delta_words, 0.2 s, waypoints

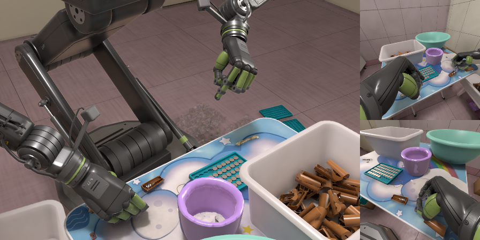R -85 615 565, 41 82 39, 70 -1 -72, 1, tips 18 34 106, 19 56 108, 6 44 70, -10 41 62, -22 40 56. L 89 489 771, -42 80 -43, -48 20 85, 0, tips 21 -44 81, 18 -48 125, 6 -44 75, -10 -40 66, -22 -39 60. Camera 624, 0 59 81, 100 0 0

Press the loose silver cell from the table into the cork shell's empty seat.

R right 1 down 2 away 1 close 1t500502499i501497499m500500499r500499500l500500500 L right 0t500500500i500500500m500500500r500500500l500500501
